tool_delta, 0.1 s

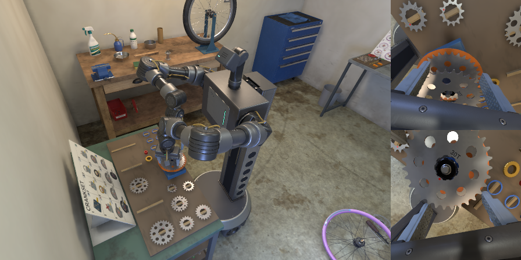R -78 911 851, -3 99 -14, -99 0 17, 82. L -96 911 738, 1 99 15, -99 -1 15, 83. Base. Camera 1905, 3 68 73, 100 -4 0

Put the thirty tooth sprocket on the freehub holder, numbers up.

R506497509500503500494 L491499510501496503494 B500500500
